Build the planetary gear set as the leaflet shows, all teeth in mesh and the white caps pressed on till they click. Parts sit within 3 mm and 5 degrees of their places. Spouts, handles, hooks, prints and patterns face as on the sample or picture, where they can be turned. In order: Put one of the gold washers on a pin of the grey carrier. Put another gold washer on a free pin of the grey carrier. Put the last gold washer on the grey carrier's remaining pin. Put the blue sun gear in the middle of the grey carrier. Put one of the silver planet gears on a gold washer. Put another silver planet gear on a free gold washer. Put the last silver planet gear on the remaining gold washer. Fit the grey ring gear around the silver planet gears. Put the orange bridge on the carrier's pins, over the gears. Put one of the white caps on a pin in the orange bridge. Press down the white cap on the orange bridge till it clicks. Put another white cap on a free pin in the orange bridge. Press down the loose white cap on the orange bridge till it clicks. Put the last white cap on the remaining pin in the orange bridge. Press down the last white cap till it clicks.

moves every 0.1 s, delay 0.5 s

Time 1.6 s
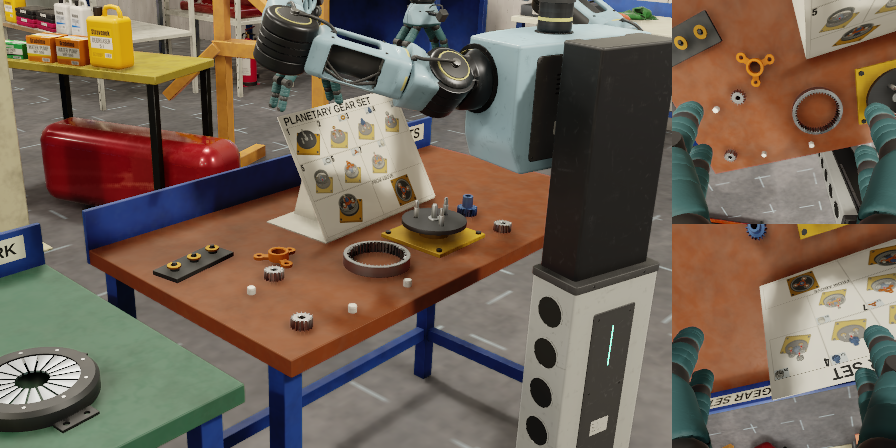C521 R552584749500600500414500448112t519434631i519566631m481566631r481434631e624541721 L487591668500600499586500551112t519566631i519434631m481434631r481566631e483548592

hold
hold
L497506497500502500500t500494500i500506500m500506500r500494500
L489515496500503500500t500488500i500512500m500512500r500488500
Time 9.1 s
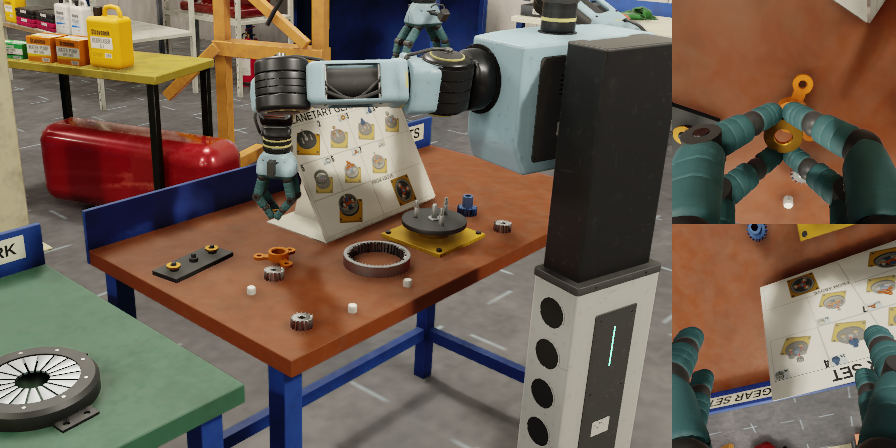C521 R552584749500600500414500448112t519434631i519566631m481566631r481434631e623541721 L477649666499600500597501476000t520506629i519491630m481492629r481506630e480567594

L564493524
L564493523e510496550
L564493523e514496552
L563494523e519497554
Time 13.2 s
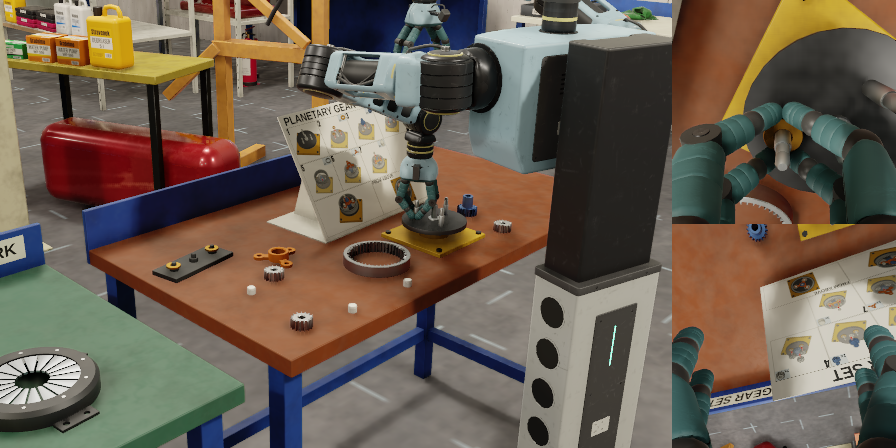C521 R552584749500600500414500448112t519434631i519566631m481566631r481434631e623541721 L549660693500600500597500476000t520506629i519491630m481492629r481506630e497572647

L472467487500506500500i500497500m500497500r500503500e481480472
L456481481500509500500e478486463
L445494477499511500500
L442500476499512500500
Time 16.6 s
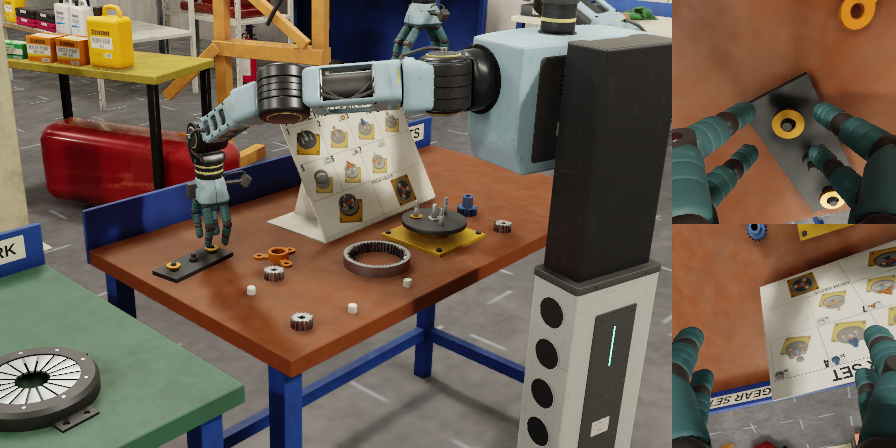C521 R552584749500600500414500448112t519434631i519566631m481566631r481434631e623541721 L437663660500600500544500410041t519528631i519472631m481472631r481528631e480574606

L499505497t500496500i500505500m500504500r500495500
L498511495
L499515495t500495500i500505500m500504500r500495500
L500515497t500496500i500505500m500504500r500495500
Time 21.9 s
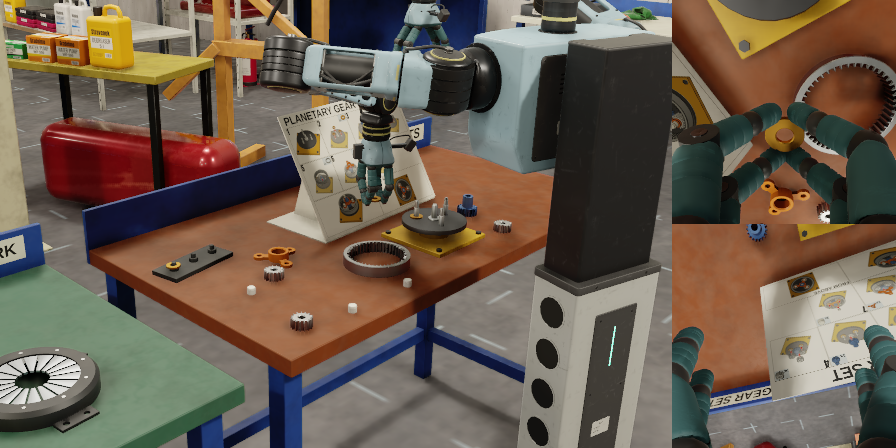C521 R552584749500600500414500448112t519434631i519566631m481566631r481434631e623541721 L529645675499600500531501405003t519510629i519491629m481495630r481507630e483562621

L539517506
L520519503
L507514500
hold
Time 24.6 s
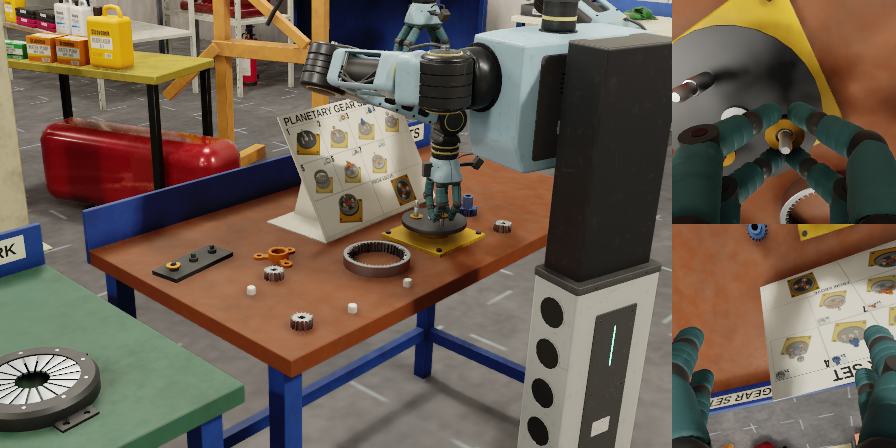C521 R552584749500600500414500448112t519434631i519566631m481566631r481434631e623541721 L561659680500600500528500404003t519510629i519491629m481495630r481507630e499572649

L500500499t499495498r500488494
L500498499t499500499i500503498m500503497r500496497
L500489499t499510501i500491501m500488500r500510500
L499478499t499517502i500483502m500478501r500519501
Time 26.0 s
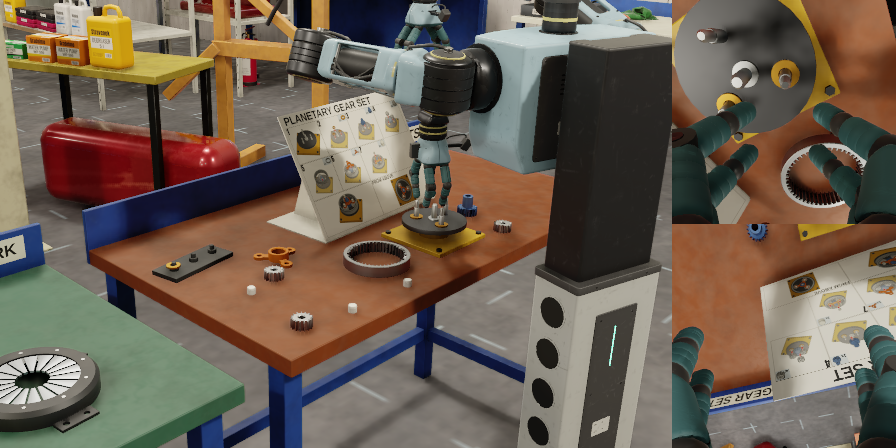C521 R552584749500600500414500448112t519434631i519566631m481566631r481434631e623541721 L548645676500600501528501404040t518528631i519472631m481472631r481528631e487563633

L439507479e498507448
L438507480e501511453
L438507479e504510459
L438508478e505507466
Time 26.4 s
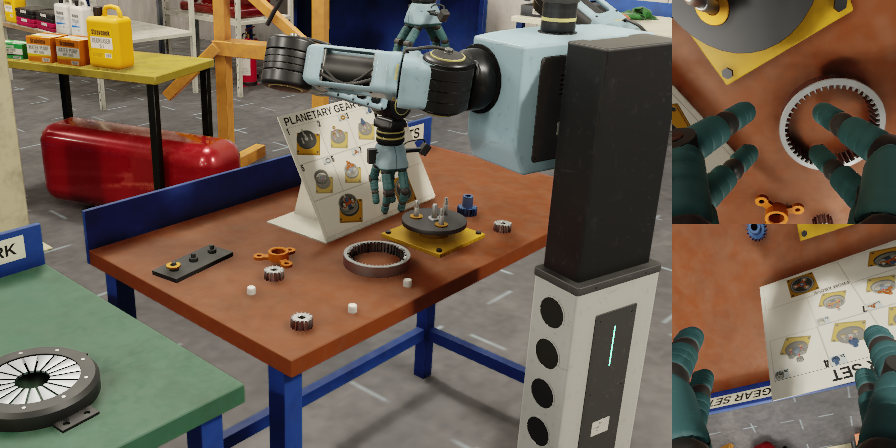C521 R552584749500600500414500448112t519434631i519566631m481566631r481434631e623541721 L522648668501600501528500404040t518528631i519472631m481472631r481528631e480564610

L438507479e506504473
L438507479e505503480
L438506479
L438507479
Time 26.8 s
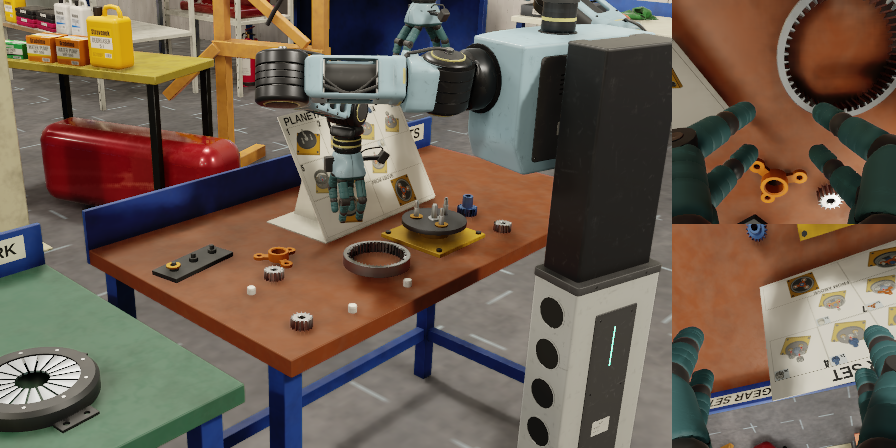C521 R552584749500600500414500448112t519434631i519566631m481566631r481434631e623541721 L503650662501600501528500404040t518528631i519472631m481472631r481528631e481567592

L438506479
L438507479
L438506479
L438506480
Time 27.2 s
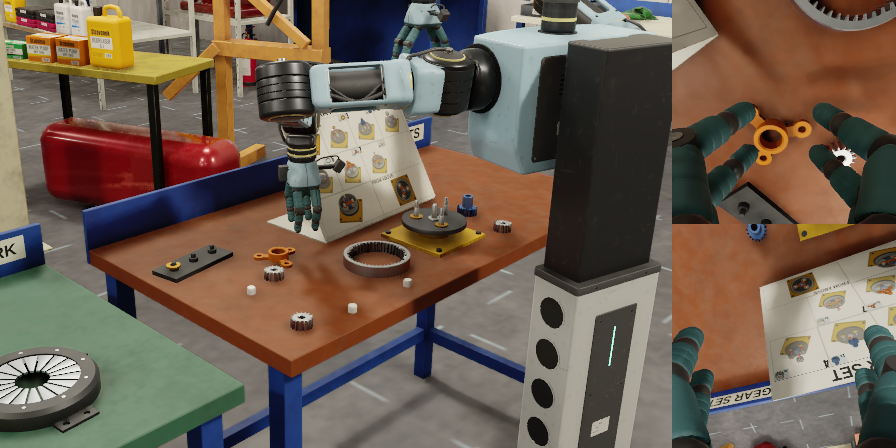C521 R552584749500600500414500448112t519434631i519566631m481566631r481434631e623541721 L480653655501600500528500404040t518528631i519472631m481472631r481528631e483568583

L438507479
L439508479500499502500e493502527
L441508481
L446508483
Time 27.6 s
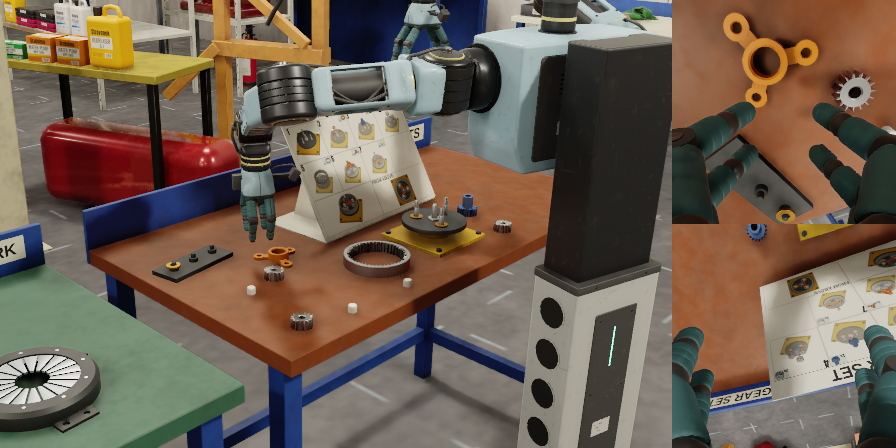C521 R552584749500600500414500448112t519434631i519566631m481566631r481434631e623541721 L454656647501600500528500404040t518528631i519472631m481472631r481528631e483569583

L461510487
L477511492
L490507496
L497503498
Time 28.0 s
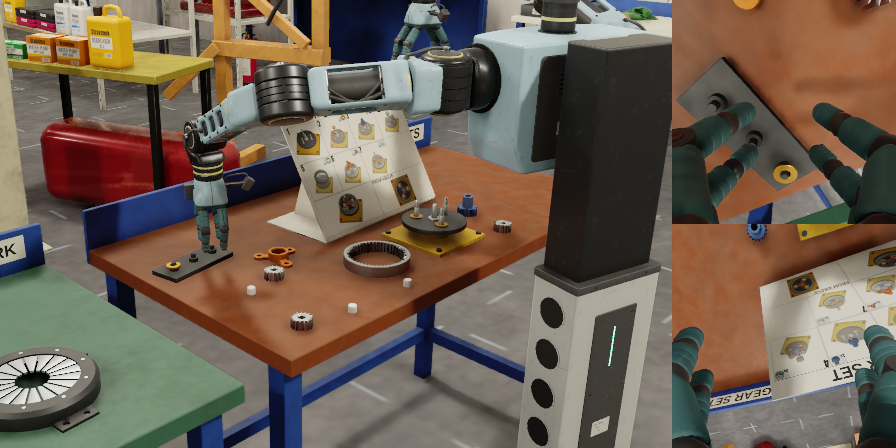C521 R552584749500600500414500448112t519434631i519566631m481566631r481434631e623541721 L434659640502600500528500404040t518528631i519472631m481472631r481528631e481570591

hold
hold
hold
hold
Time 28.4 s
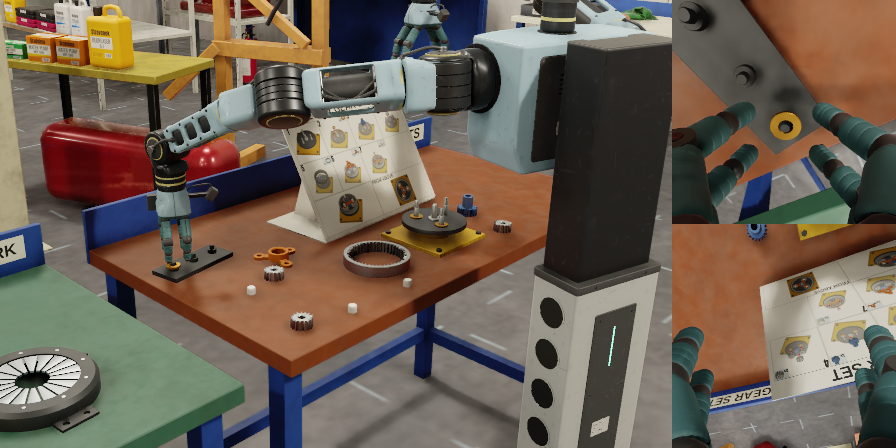C521 R552584749500600500414500448112t519434631i519566631m481566631r481434631e623541721 L420663636501600500528500404040t518528631i519472631m481472631r481528631e480575600

hold
L503498500
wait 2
L502498499
hold
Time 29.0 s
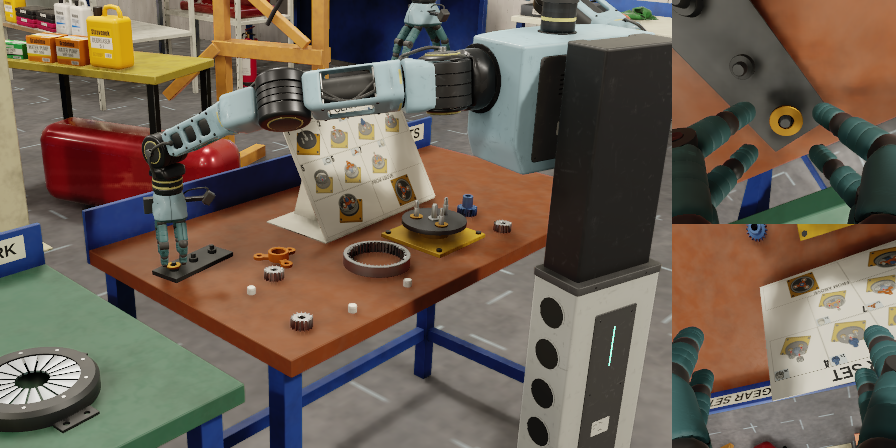C521 R552584749500600500414500448112t519434631i519566631m481566631r481434631e623541721 L420663636500600500528500404040t518528631i519472631m481472631r481528631e480575601

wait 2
L502505499t500495500i500505500m500505500r500495500
L501512498
L501516498t500495500i500505500r500495500
L501514498t500495500i500505500m500504500r500495500
L501508499t500495500i500505500m500504500r500495500
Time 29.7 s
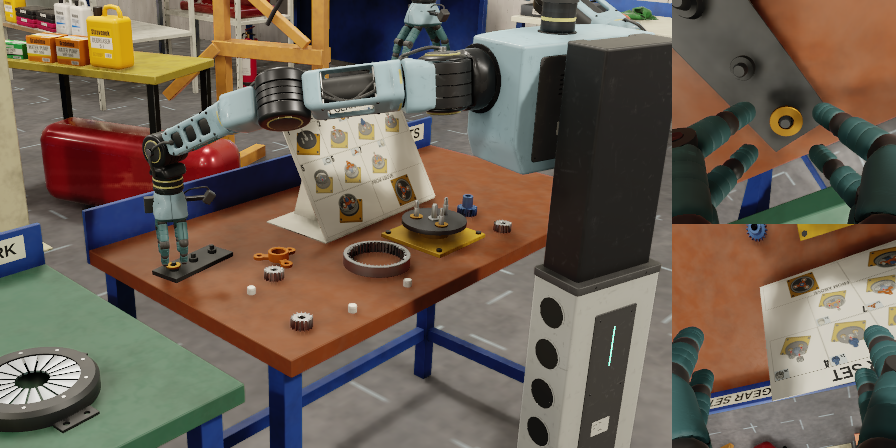C521 R552584749500600500414500448112t519434631i519566631m481566631r481434631e623541721 L420663636500600500528500404040t518528631i519472631m481472631r481528631e480575600

Lt500495500i500505500m500504500r500495500
L502500499t500495500i500505500m500504500r500495500
Lt500495500i500506500m500504500r500495500
Lt500495500i500505500m500504500r500494500
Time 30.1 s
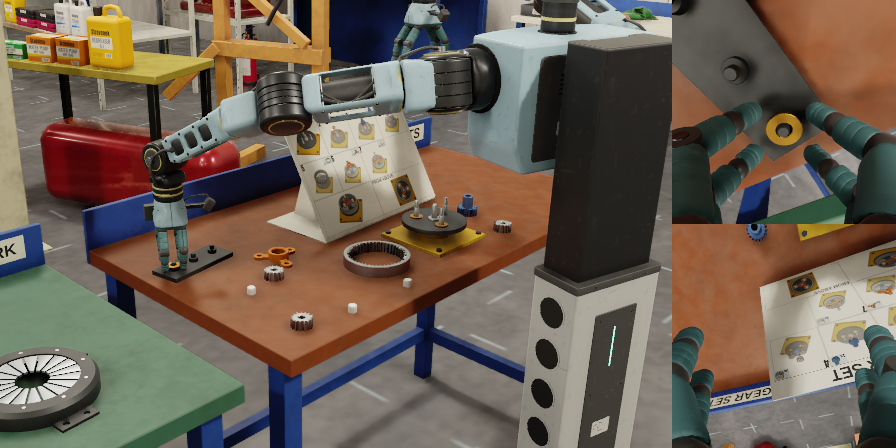C521 R552584749500600500414500448112t519434631i519566631m481566631r481434631e623541721 L420668636500600500528500404028t518522631i519477631m481477631r481523631e481578603

Lt500495500i500505500m500504500
Lt500495500i500506500m500504501r500494500
Lt500495500i500500499m500504500r500493499
Lt500499500i500500499m500505500r500492499
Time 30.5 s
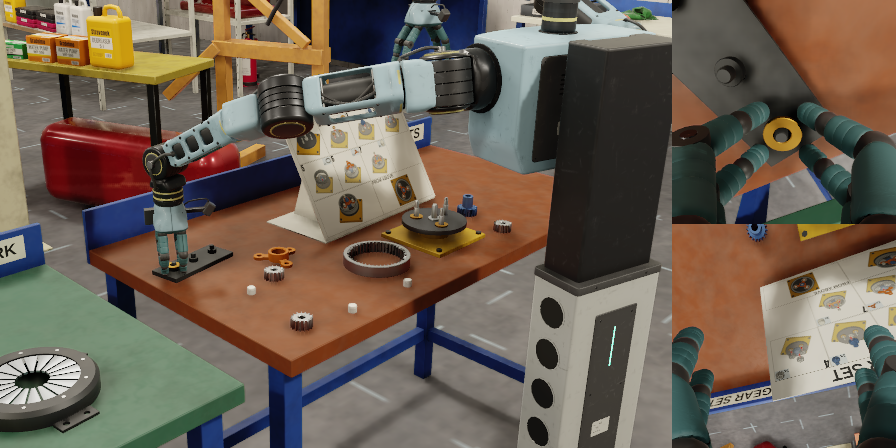C521 R552584749500600500414500448112t519434631i519566631m481566631r481434631e623541721 L420669635500600500529500404016t518515631i519483631m481481631r481519631e481579603

Lt500501500m500505500
Lm500505500r500492499
Lm500506500r500491499
Li500501500m500506500
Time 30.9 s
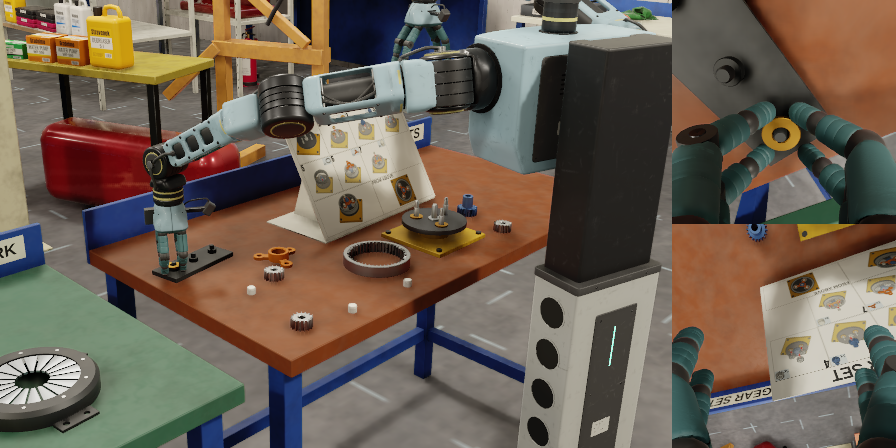C521 R552584749500600500414500448112t519434631i519566631m481566631r481434631e623541721 L420669635500600500529500404008t518510631i519486632m481486631r481519632e481579604

Lm500506499r500490498
hold
L501500501r500490498
L502492501
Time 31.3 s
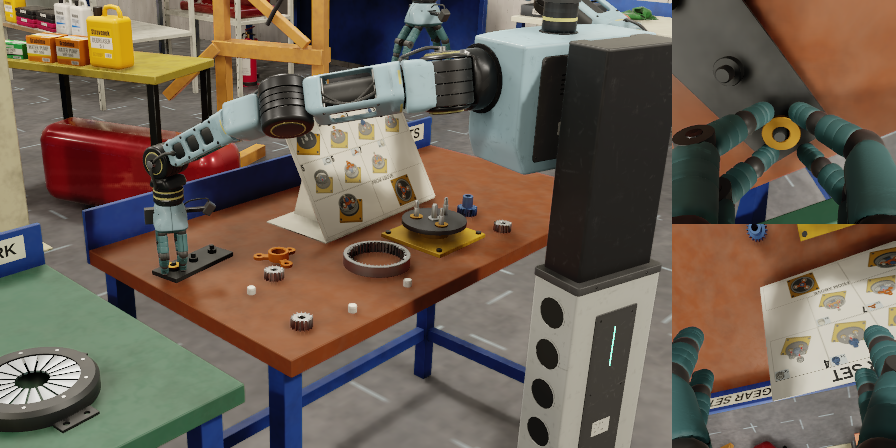C521 R552584749500600500414500448112t519434631i519566631m481566631r481434631e623541721 L420669635500600499529500404010t519511631i519485631m481490632r481518633e481579604

L504481501r500492499
L516469505501499500500t500498499i500502499r500498499
L531463511501497500500t500495498i500507498m500508497r500494497
L545467517500496500500t500492497i500512496m500513494r500490495
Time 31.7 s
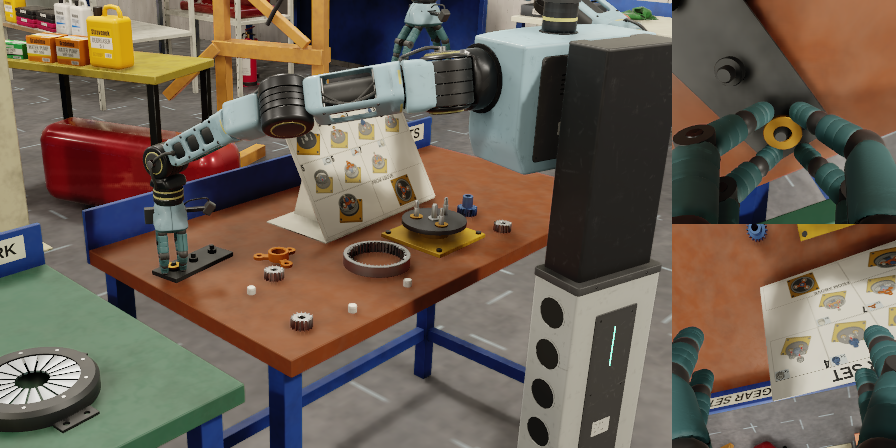C521 R552584749500600500414500448112t519434631i519566631m481566631r481434631e623541721 L420669636500600500529500404010t519512632i519485631m481492632r481513632e481579604

Re497502499 L554474521500495500500t500491496i500513495m500515493r500487494e504485473
L558483524500495499500
L560488526500495499500r500488494
L561492525500494499500
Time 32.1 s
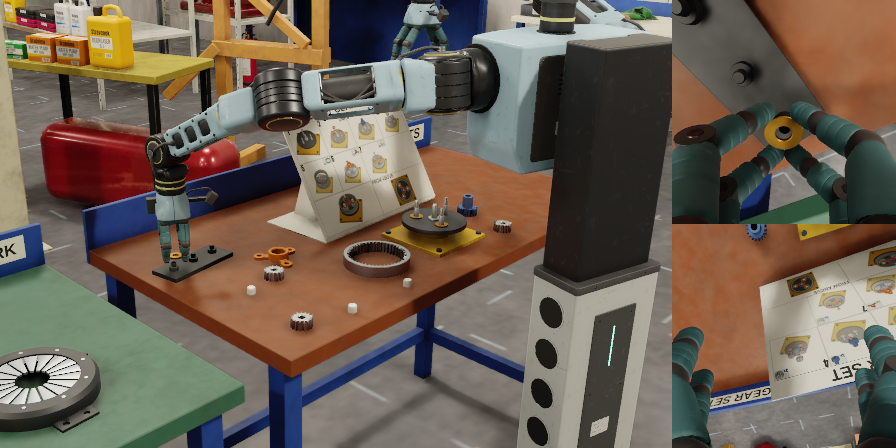C521 R552584749500600500414500448112t519434631i519566631m481566631r481434631e623541721 L426658639499600500530501405007t519511631i519487631m481494632r481508631e480572595

L561493525500494499500
L561493525500493499500
L561493525500493499500
Re498500499 L562494525500493499500e496494516
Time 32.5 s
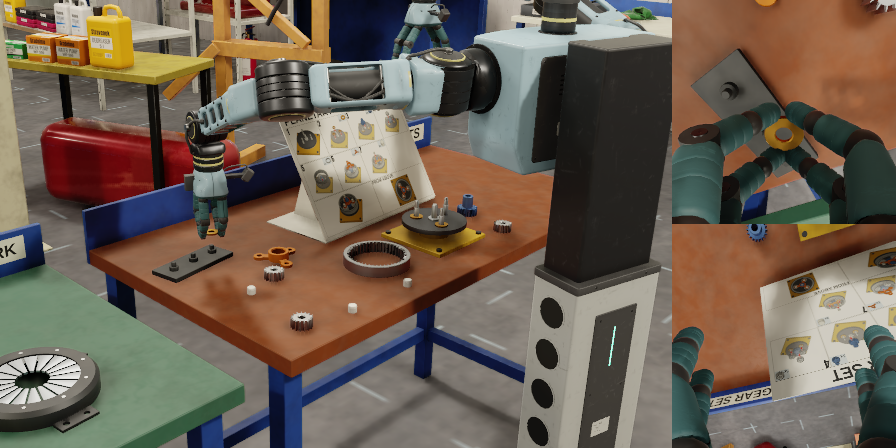C521 R552584749500600500414500448112t519434631i519566631m481566631r481434631e623541721 L444653646499600500536501407002t520508630i519490630m481495631r481507631e482568585

L562494526500493498500
L561494525500493499500
L561494525500493499500
L561494525500493499500
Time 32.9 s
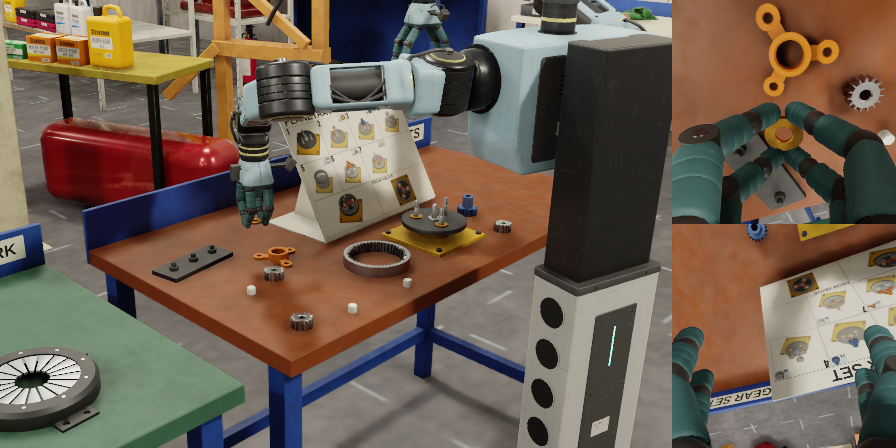C521 R552584749500600500414500448112t519434631i519566631m481566631r481434631e623541721 L466650655499600500543501410002t520508630i519490630m481495631r481507630e482568585

L561494525500493499500e498494542
L562494525500493499500e500494546
L562494525500493499500e503492550
L562494525500493499500
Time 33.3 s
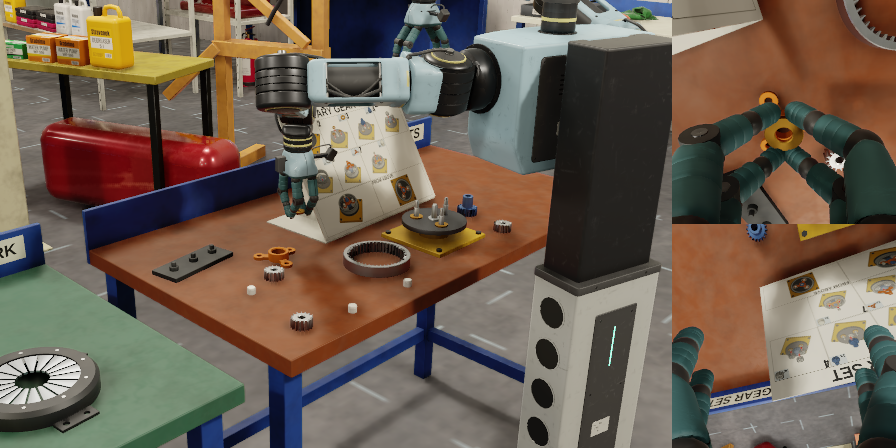C521 R552584749500600500414500448112t519434631i519566631m481566631r481434631e623541721 L488648665499600500551501414002t520508630i519490630m481495631r481507630e481566593

L561494526500493499500
L561495526500493499500
L562495525501494499500e520499555
L562494525501494499500e525499555
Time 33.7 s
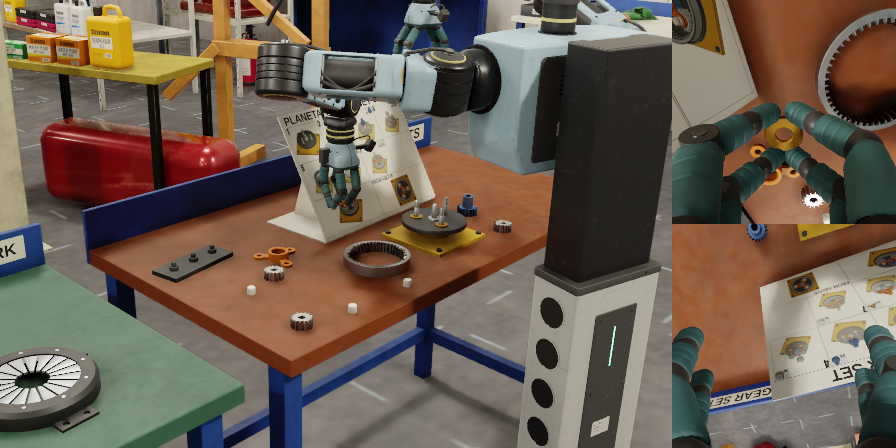C521 R552584749500600500414500448112t519434631i519566631m481566631r481434631e623541721 L512646675499600500559500420002t520508630i519490630m481495631r481507630e480563609

L562494525500495499500e529500553
L562496526500495499500e533504551
L561500525500495499500e537507548
L556506523e539510543
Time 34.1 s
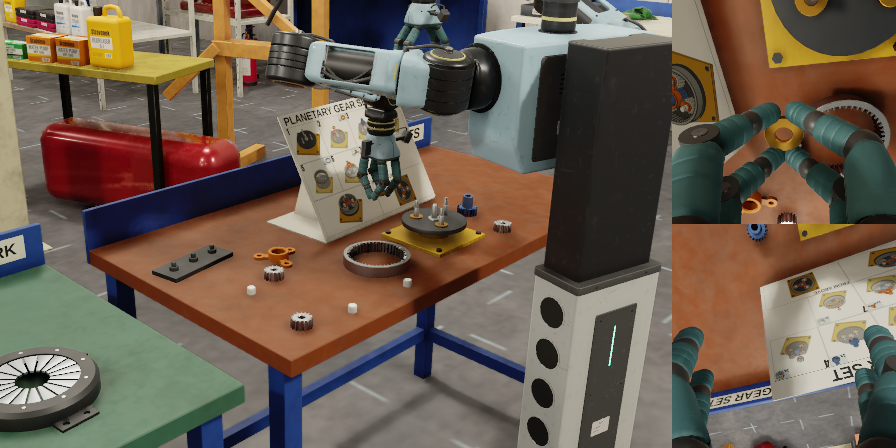C521 R552584749500600500414500448112t519434631i519566631m481566631r481434631e623541721 L531644683499600500565500424002t520508630i519490630m481495631r481507630e485562629

L549513520501497499500
L533517513
L517517506
L505513501
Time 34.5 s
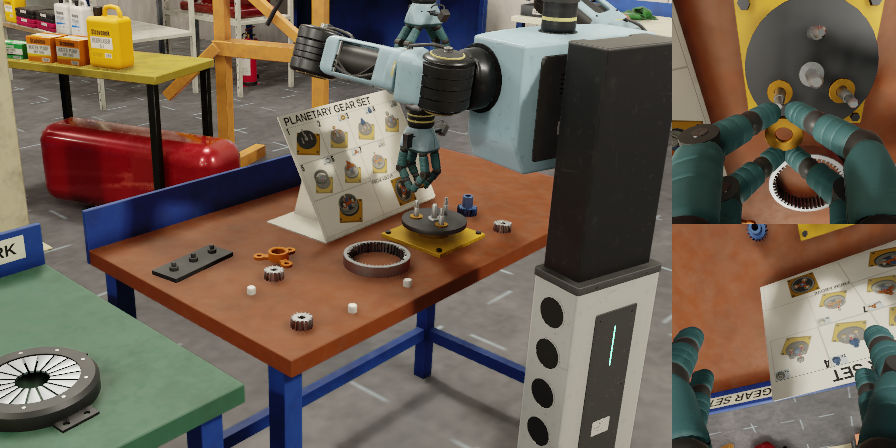C521 R552584749500600500414500448112t519434631i519566631m481566631r481434631e623541721 L556643694499600500571500429002t520508630i519490630m481495631r481507630e497563648

L501506499t499496499i500508496m500511494r500491496
Lt499497499i500506497m500509495r500492496
hold
Lm500509496
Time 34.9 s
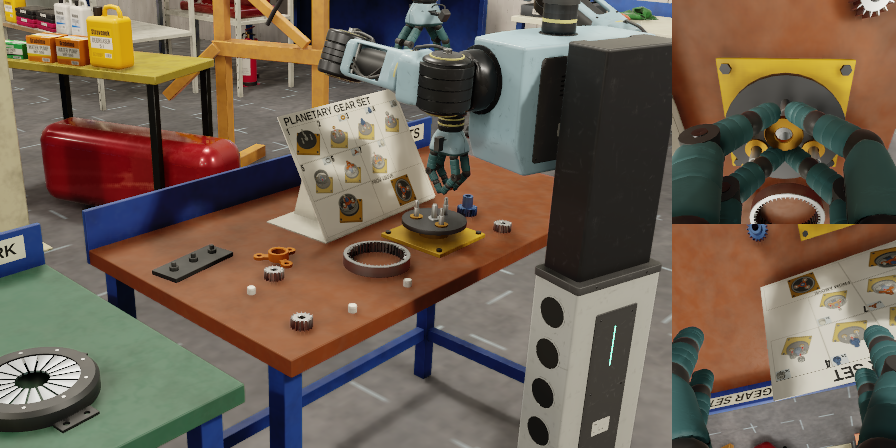C521 R553584749500600500414500448112t519434631i519566631m481566631r481434631e623541721 L567648698500600500572500431002t520508630i519490630m481495631r481507630e507567657

Lt499495498
hold
L499500499
hold
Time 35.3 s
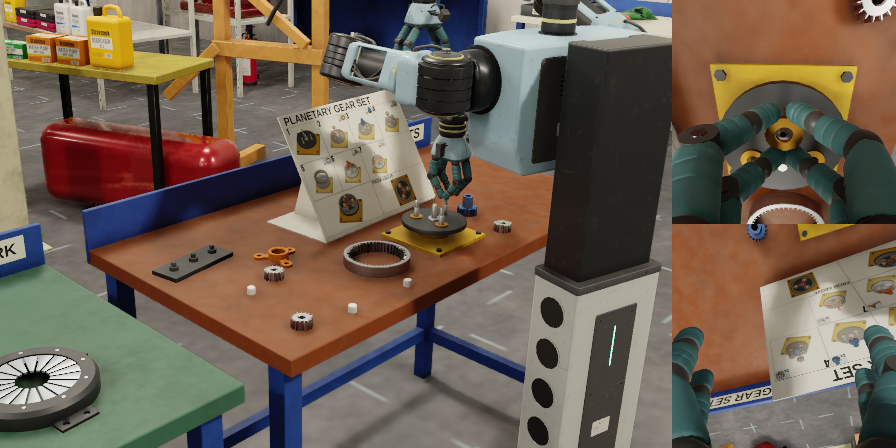C521 R552584749500600500414500448112t519434631i519566631m481566631r481434631e623541721 L567650698500600500572500431003t520509630i519490630m481495631r481507630e508568657

L499500498
hold
L500500499
hold
hold
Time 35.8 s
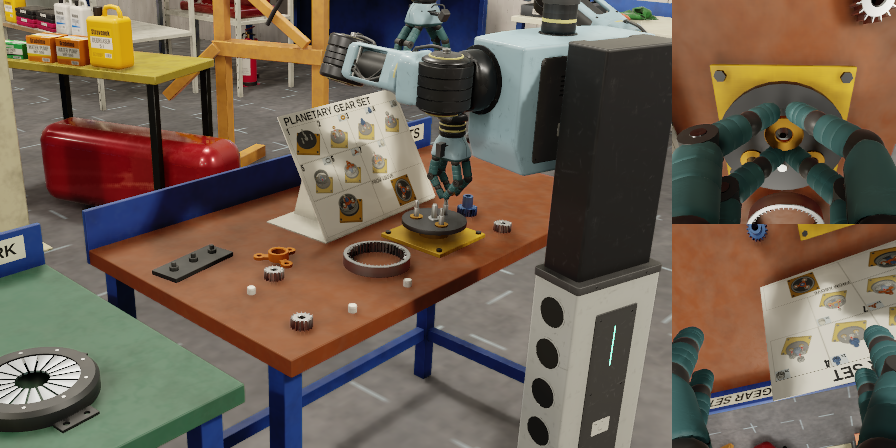C521 R552584749500600500414500448112t519434631i519566631m481566631r481434631e623541721 L567650698500600500572500431003t519509630i519489630m481495631r481507630e507568657

L498503497
L497507495
L497511496
L498514497
L500515499
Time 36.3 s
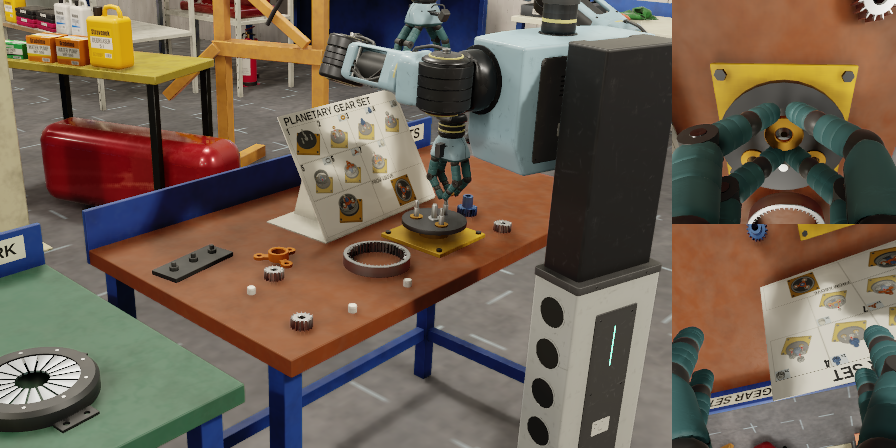C521 R552584749500600500414500448112t519434631i519566631m481566631r481434631e623541721 L566650698500600500572500431003t519509630i519489630m481495631r481507630e507568657

L501515499
L500514499
L500513499
hold
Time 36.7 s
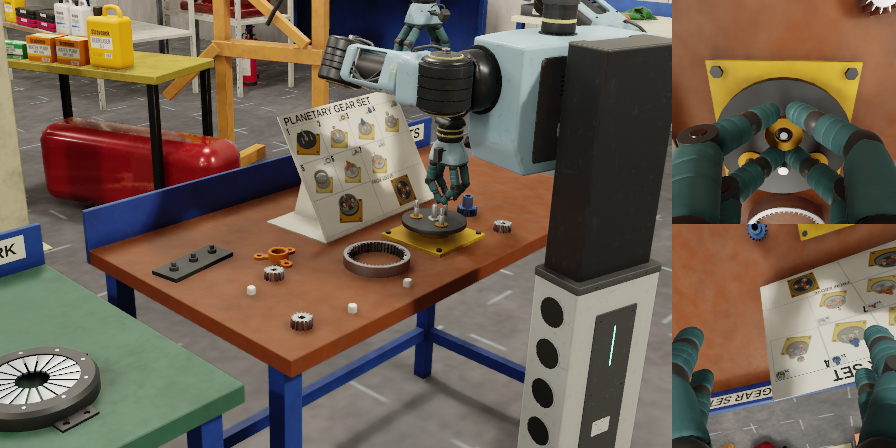C521 R552584749500600500414500448112t519434631i519566631m481566631r481434631e623541721 L565654697500600500572500431003t519509630i519489630m481495631r481507630e507570657

L500503499
hold
Lt499494498i500508497m500511495r500490496
Lt499493497i500510496m500512494r500489495
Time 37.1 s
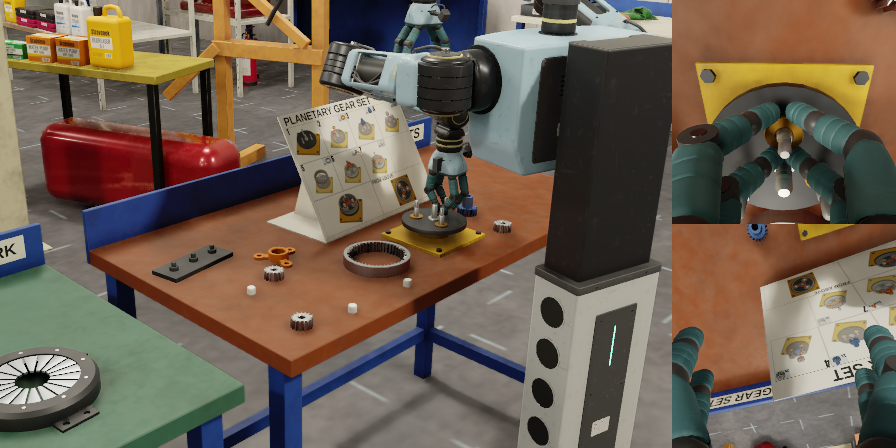C521 R552584749500600500414500448112t519434631i519566631m481566631r481434631e623541721 L565660697500600500572500431003t519509630i519489630m481495631r481507630e508573657

hold
Lt499502500i500501499m500502498r500498498
L501498499t499518501i500484501m500481501r500517501
L501490499t499525501i500473501m500471501r500530501e501493501
L500481499t500523501i500472501m500467500r500530501e499488500
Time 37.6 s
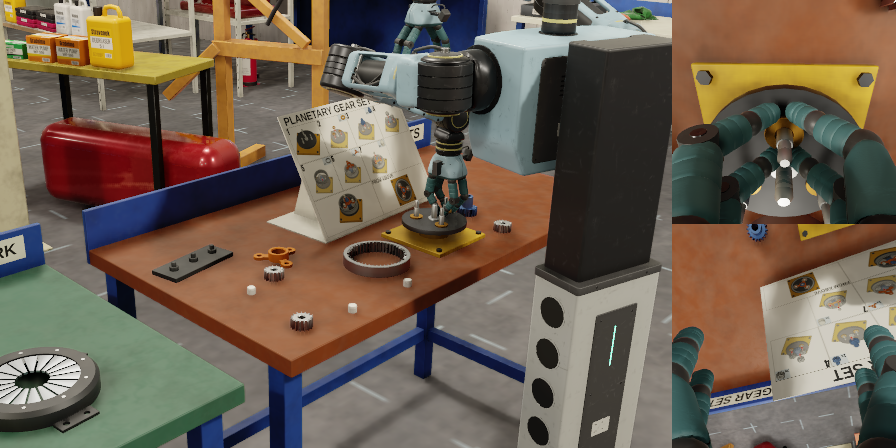C521 R552584749500600500414500448112t519434631i519566631m481566631r481434631e623541721 L565660697500600500572500431003t519509630i519490630m481495631r481507630e508574657

L499468500500499500500t500516499i500483500m500479499r500519499e496482498
Re498502499 L496460501500496500500t500508499r500508499e493480495
L484459507500491500500
L471465512500487500500m500499500
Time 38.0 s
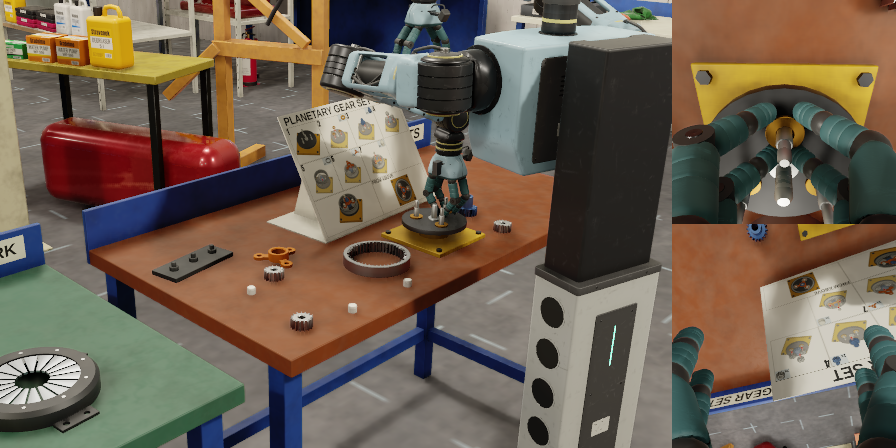C521 R552584749500600500414500448112t519434631i519566631m481566631r481434631e623541721 L565659697500600500572500431030t519524631i519478631m481482632r481521632e508573657

L462474517500485500500
L461481517500485500500
L468488514499489501500
L478492509500494501500
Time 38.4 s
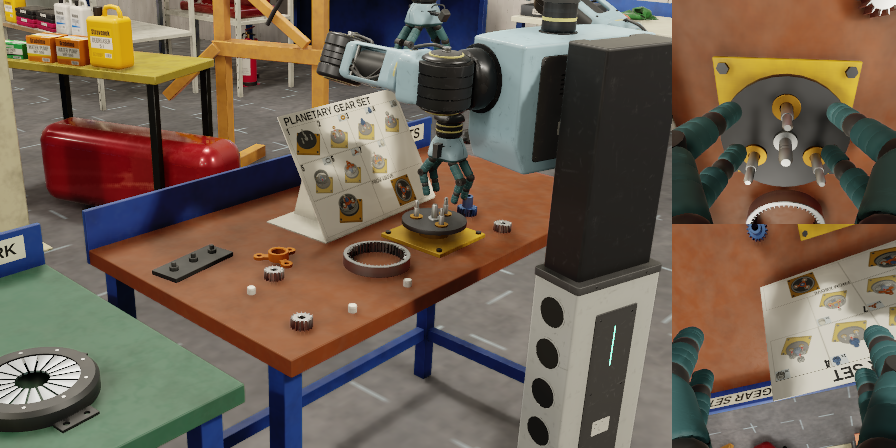C521 R553584749500600500414500448112t519434631i519566631m481566631r481434631e623541721 L562645699500600501577500436062t519539631i519461631m481461631r481539631e505566655

L489496505
L496498502500499500500
hold
hold
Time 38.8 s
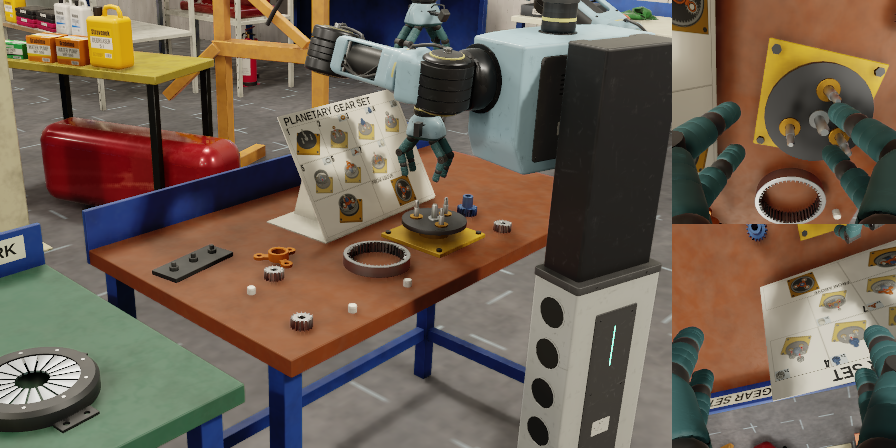C521 R552584749500600500414500448112t519434631i519566631m481566631r481434631e623541721 L550639705500600500586500449062t519539631i519461631m481461631r481539631e499563650

hold
B497498497
B489491487
L502499498 B477482473
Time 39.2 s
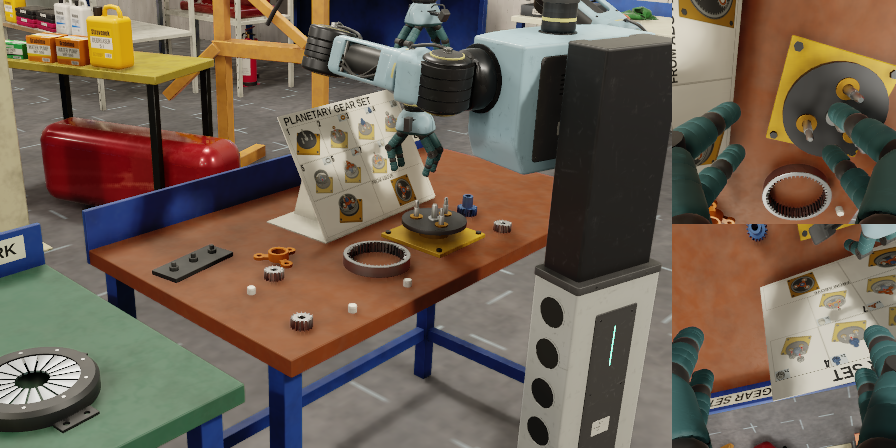C521 R552584749500600500414500448112t519434631i519566631m481566631r481434631e623541721 L547638706500600500587500450062t519539631i519461631m481461631r481539631e499563649

B465474461
B458469452
B455467449
B456468450
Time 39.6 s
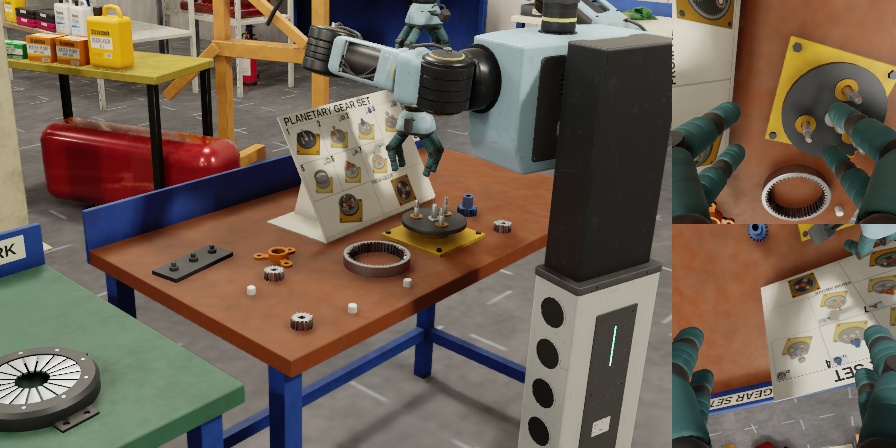C521 R555585749501600500414501450112t519434631i519566631m481566631r481434631e627541720 L549638707501600500586499449062t519539631i519461631m481461631r481539631e502563650

B461472456
B470478465
B481486478
hold
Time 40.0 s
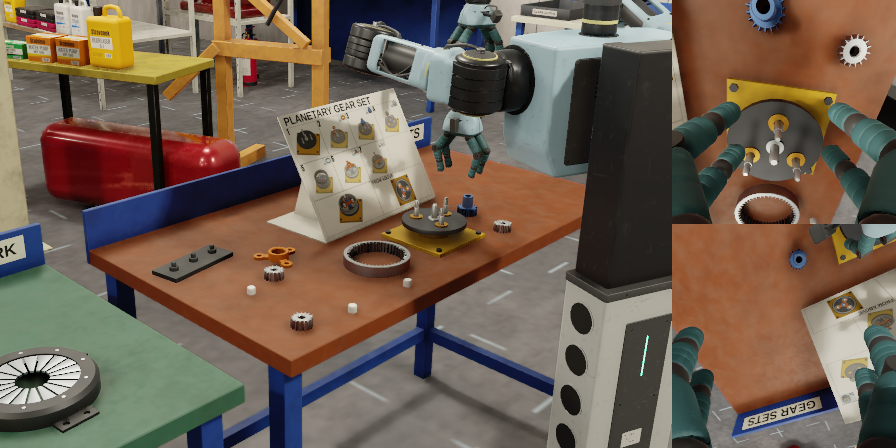C521 R596584746500600500407500462112t519434631i519566631m481566631r481434631e661540708 L584637704500600500578500438062t519539631i519461631m481461631r481539631e527562656

hold
L495501502 B500500500
L492504505
L488506510
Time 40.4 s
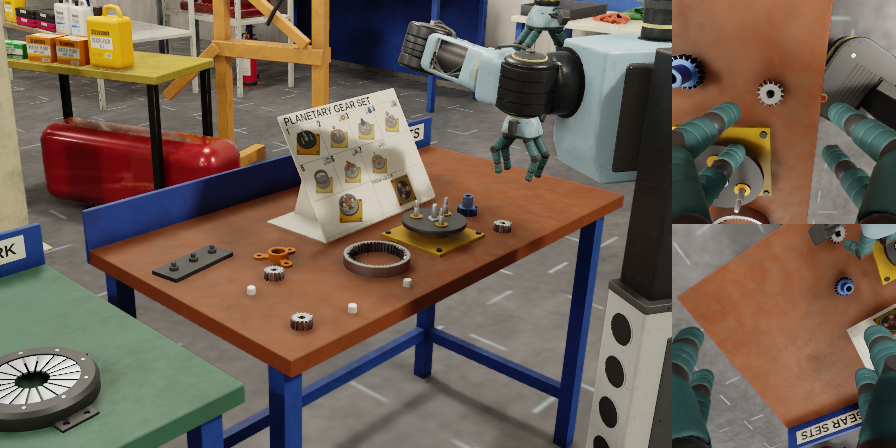C521 R625584739500600500404500472112t519434631i519566631m481566631r481434631e684541694 L609637700500600500571500430062t519539631i519461631m481461631r481539631e547563658

L477513520
L464519531500499500500
L456524537
L454525539501499500500
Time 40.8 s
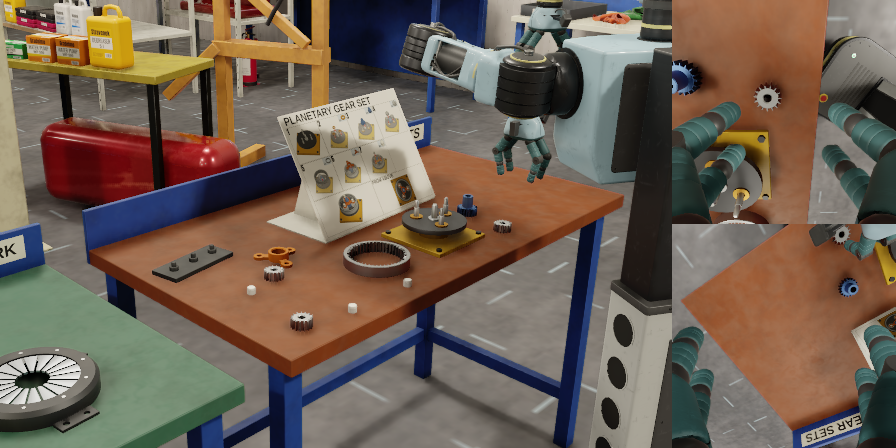C521 R624585741501600500404500472112t519434631i519566631m481566631r481434631e685541694 L607639701501600500571499429062t519539631i519461631m481461631r481539631e547563658

L456525537e508516505
L461524533
L472521524
L482519515
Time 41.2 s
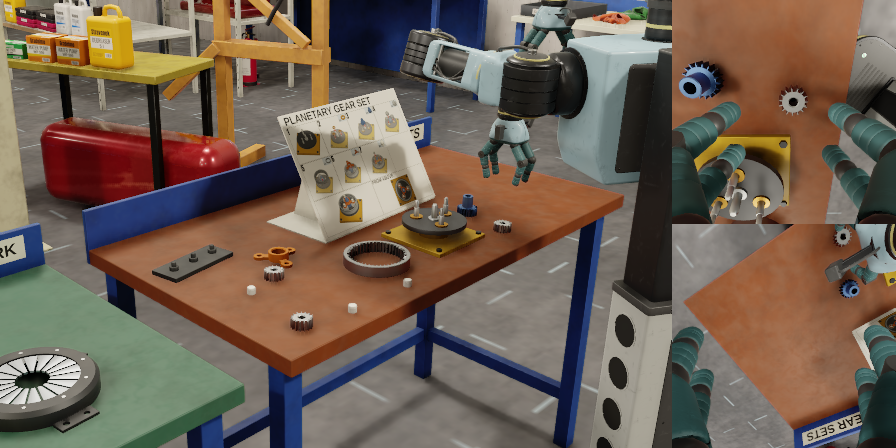C521 R625584740500600500404500472112t519434631i519566631m481566631r481434631e686541694 L594646713501600499571499430062t519539631i519461631m481461631r481539631e546568657

L491512507
hold
L500500500501499500500
hold
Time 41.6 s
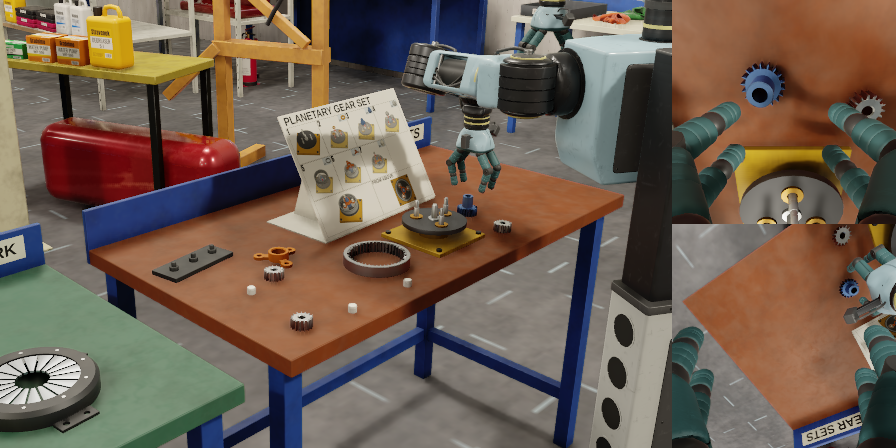C521 R625584740500600500404500472112t519434631i519566631m481566631r481434631e686541694 L581655724501600499572499430062t519539631i519461631m481461631r481539631e549574658

hold
hold
hold
L501507497t500488500i500512500m500512500r500488500
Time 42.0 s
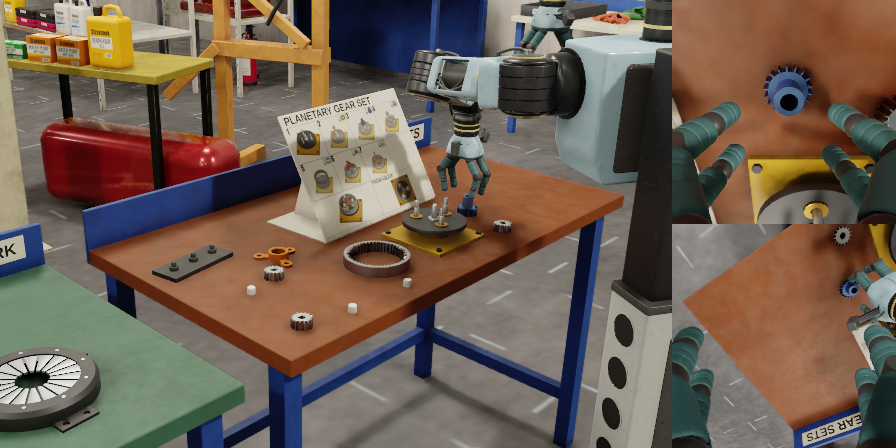C521 R625584740500600500404500472112t519434631i519566631m481566631r481434631e686541694 L579657726500600500572500430062t519539631i519461631m481461631r481539631e550576659

L502514496
L502518496t500488500i500512500m500512500r500488500
L502517497t500488500i500512500m500512500r500488500
L501511498t500488500i500512500m500512500r500488500
Lt500489500i500512500m500512500r500488500
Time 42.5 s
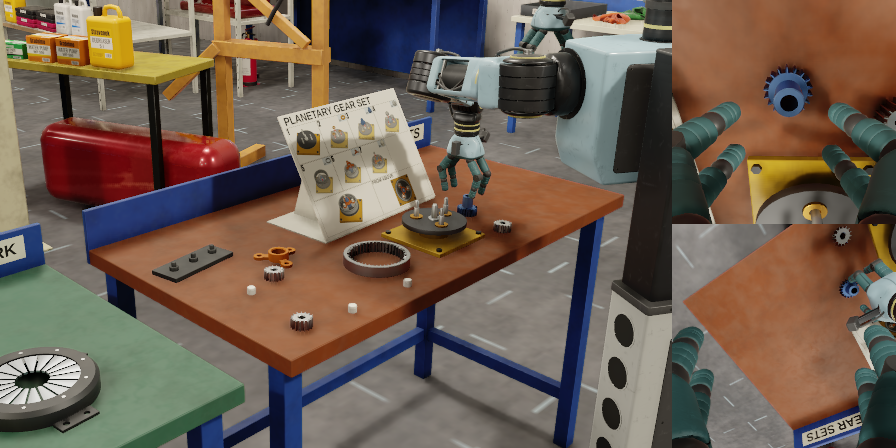C521 R625584740500600500404500472112t519434631i519566631m481566631r481434631e686541694 L579658726501600500572500431058t519537631i519463631m481463631r481537631e550576659

Lt500497499i500506498m500506498r500494498
Lt500493497i500513495m500511495r500489495
Lt500488494i500521490m500517491r500483491
L500500499t500487495i500521491
